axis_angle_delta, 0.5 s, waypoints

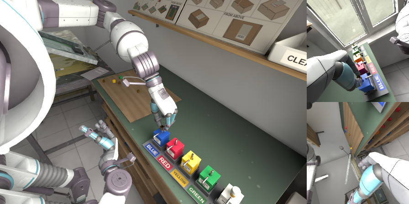R 224 25 908, -29 82 50, 51 57 -64, 119, tips 21 -14 152, 30 130 154, 6 130 154. L 461 -124 913, 1 -3 -100, -20 98 -3, 1, tips 21 -42 153, 24 -72 155, 9 -55 79. Base. Camera 171 -463 1395, 45 63 -63, 83 -56 3

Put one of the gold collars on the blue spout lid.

right thumb: 0.0 0.0 0.0; index: 0.0 0.0 0.0; middle: 0.0 0.0 0.0
left position: 0.0 0.0 -1.3; gripper: 0.0; thumb: 0.1 -0.9 -0.3; index: 0.1 0.9 -0.3; middle: 0.0 0.0 0.0
base: 0.0 0.0 0.0
